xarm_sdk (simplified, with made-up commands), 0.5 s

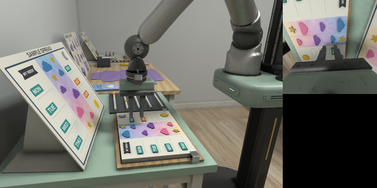R 542 220 61, 0 0 -100, 100 4 0, 25. Base. Camera 602 855 356, -11 -94 -33, -99 12 1
arm.set_servo_cartesian([541.6, 219.8, 61.3, 179.8, -0.2, 92.4])
arm.set_gripper_position(193)
base.move(0.0, 0.0, 0.0)

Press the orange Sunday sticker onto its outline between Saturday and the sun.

arm.set_servo_cartesian([570.8, 94.4, 61.6, 179.8, 0.0, 92.4])
